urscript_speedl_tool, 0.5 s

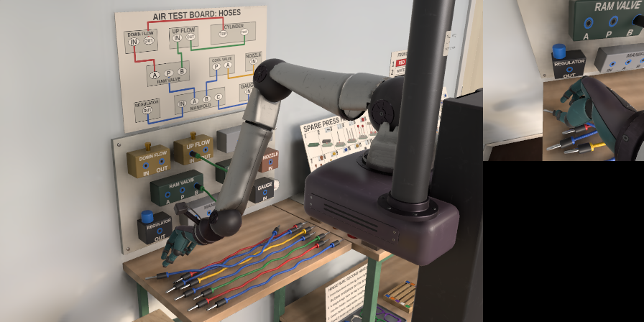R -198 697 1129, -59 79 -14, -24 -1 97, 9, tips 15 30 124, 15 65 125, 6 44 75, -10 40 66, -21 39 60. Base. Camera 1604, 0 35 94, 100 0 0

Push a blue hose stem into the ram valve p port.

speedl(in_tool([-0.006, -0.002, 0.012, 0.02, -0.01, -0.02]), a=5)
rq_move(232)
set_thumb([0.000, 0.000, 0.000])
set_index([0.000, 0.000, 0.000])
set_middle([0.000, 0.000, 0.000])
set_ring([0.000, 0.000, 0.000])
set_little([0.000, 0.000, 0.000])
set_base([0.000, 0.000, 0.000])
